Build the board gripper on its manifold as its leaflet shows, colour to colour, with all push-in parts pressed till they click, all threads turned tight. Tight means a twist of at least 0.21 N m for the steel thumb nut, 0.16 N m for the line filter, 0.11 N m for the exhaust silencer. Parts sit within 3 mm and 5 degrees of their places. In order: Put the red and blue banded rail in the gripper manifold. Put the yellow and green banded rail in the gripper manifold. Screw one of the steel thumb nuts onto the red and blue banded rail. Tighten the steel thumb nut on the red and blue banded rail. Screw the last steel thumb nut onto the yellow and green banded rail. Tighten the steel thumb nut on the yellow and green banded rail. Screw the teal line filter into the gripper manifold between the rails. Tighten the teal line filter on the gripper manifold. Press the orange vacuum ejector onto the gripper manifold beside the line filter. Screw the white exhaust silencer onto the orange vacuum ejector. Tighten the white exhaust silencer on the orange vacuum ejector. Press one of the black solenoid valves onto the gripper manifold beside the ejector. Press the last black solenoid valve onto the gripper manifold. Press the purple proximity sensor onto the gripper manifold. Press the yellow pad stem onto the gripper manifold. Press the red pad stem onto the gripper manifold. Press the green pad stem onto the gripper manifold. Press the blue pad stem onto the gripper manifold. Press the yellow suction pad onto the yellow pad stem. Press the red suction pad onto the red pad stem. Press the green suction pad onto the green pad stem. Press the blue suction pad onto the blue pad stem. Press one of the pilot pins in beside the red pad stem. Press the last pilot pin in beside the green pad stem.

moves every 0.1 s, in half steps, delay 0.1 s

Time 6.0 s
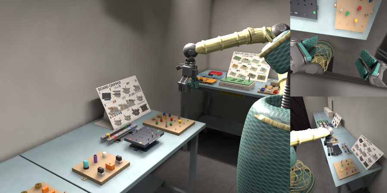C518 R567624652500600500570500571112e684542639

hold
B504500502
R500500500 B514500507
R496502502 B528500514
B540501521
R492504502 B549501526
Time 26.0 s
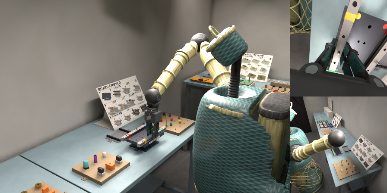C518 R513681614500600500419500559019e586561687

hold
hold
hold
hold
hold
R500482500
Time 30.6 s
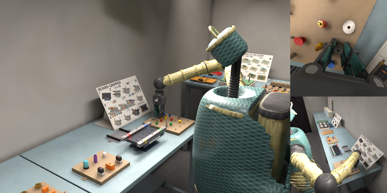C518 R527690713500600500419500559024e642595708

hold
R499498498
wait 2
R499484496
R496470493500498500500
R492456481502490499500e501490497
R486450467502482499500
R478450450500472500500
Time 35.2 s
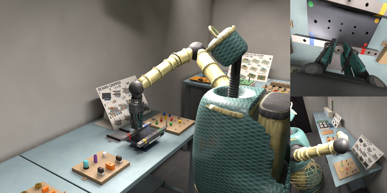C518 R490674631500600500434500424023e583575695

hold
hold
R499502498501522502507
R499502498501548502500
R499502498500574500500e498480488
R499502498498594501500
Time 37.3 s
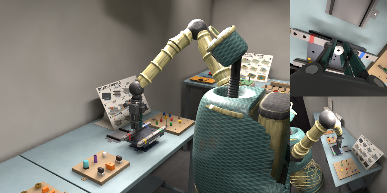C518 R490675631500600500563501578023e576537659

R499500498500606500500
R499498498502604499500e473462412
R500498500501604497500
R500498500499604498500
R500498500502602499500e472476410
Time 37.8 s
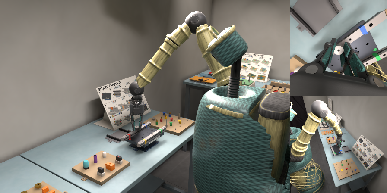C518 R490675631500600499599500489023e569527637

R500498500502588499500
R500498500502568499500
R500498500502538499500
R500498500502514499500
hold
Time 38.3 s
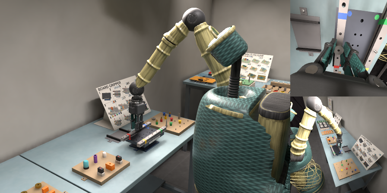C518 R490675631500600500568500426023e563523620

hold
R500496500500500500512
R500496500500496500500
R500496500500476500500
R500496500500452500500e515506543
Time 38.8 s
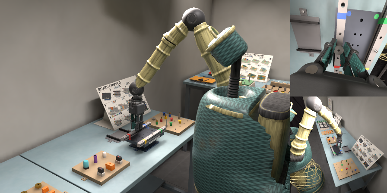C518 R490675631500600500569500428023e563523619

R500496500500426500500
R500500500500404500500e525520582
R499502498500396500500
R500500500500394500500e528532592
R502500499500394500500
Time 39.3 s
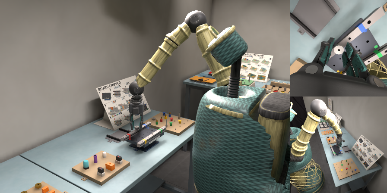C518 R490674631500600500600500501035e569526637

R500500500498394501500e526542590
R499502498498396501500e523546587
R499500498500394500500e522550583
R499500498500394500500
R499500498500394500500e517552570
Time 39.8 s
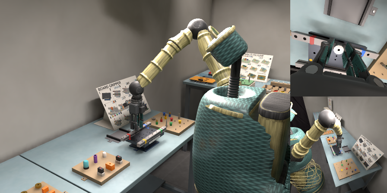C518 R490674631500600500552500585035e576538661

R500502500500394500500
R500502500500394500500e513554561
R499500498500394500500
R499500498500394500500e512552551
R499500498498394501500
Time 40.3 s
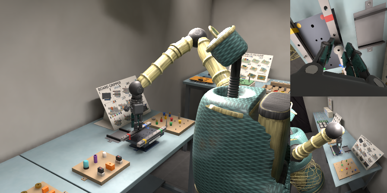C518 R490674631500600500455500589035e580552677

R500500500498394501500e511548543
R500500500501394502500
R499502498501394502500e506544532
R499500498500394500500
R500500500500394500500e504542528
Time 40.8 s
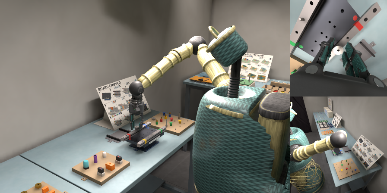C518 R490674631500600500400500509035e582565688

R500500500500392500500
R500500500500394500500e503540524
R499500498500396500500
R500502500500398500500e502534520
R499500498500398500500
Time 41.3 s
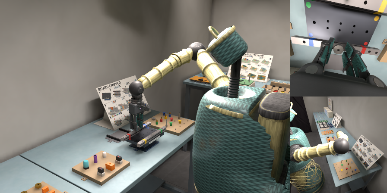C518 R490674631500600500439500421035e583576695

R499500498500400500500e501532516
R500500500500410500500
R500500500500426500485
R499500498500454500500
hold
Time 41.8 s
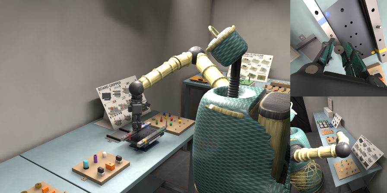C518 R490674631500600500516500401025e584583698

R499500498
hold
hold
R499500498500522500500e503502503
R499500498500548500500
R499500498500574500500
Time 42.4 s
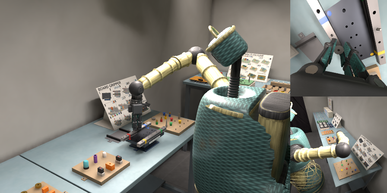C518 R490674631500600500513500401023e584583699

R499500498500592500500e501476489
R499500498500600500500
R499500498500602500500e500470485
R499500498500604500500
R499500498500606500500e498466480
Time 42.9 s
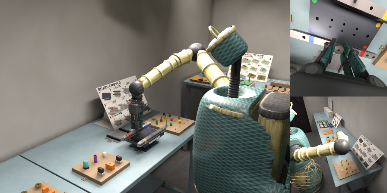C518 R490674631500600500435500424023e583576695

R499500498500606500500
R499500498500608500500e495462476
R499500498499606498500
R499500498499606498500e493460471
R499500498502608499500e492460469
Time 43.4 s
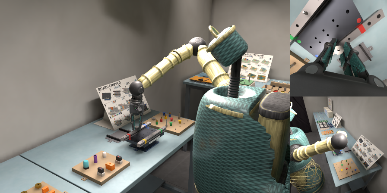C518 R490675631500600499401500515023e583566689

R499500498502606499500
R499500498499606498500
R499498498499606498500e491452457
R499498498500606500500
R499498498502608499500e488450447
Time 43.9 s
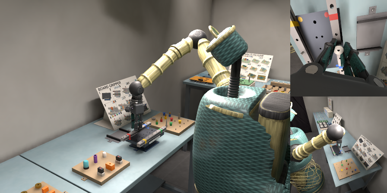C518 R490675631500600499460500592023e581554679

R499498498501608497500
R499498498499606498500
R499498498500606500500e483448432
R499498498502606499500
R499498498502606499500e478452423
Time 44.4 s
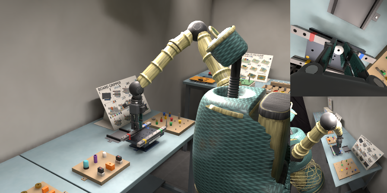C518 R490675631500600499558501582023e577540663

R499498498502606499500
R499498498500606500500
R500498500500608500500e475462411
R500498500502606499500
R500498500501604497500e472472408
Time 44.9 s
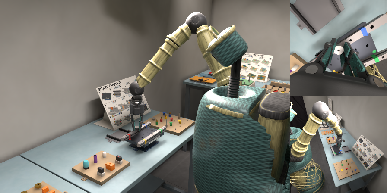C518 R490675631499600499600501494023e570528641

R500498500501594497500
R500498500502578499500e479484433
R500498500502546499500
R500498500502516499500
hold
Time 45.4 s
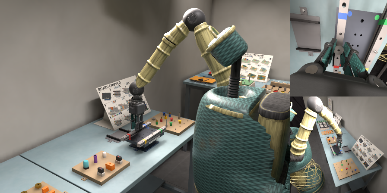C518 R490675631500600500568500426023e564523623

R500498500500500500500
R500498500500500500512
hold
R500498500500498500500
R500498500500482500500
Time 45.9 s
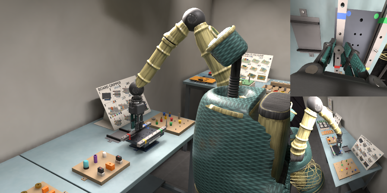C518 R490675631500600500567500426034e564523622

R500500500500460500500
R500500500500432500500e518514559
R499502498500406500500
R500502500500394500500
R500500500500394500500e528532592
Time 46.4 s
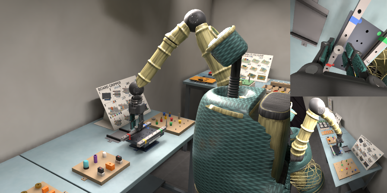C518 R490675631500600500594500467035e568526633

R501500497500394500500
R500500500498394501500e526544590
R500500500500396500500e525548587
R499500498500396500500
R499500498500394500500
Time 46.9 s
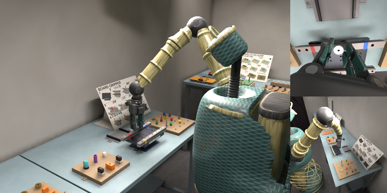C518 R490675631500600500578500562035e575536657

R500500500500394500500e517554570
R500502500500394500500
R500502500500394500500e513554561
R499500498500394500500
R499500498500394500500e512552551
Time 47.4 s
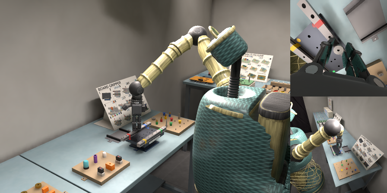C518 R490675631500600500488500599035e580550675

R499500498500392500500
R500500500498394501500e510548541
R499500498498394501500e507548537
R499500498500394500500
R500500500500394500500e504542528
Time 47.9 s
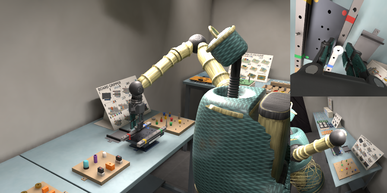C518 R490675631500600500409500542035e582564687

R499500498500394500500
R500502500501394502500e504540526
R500500500501392502500
R502500499500396500500e505536522
R499500498500398500500
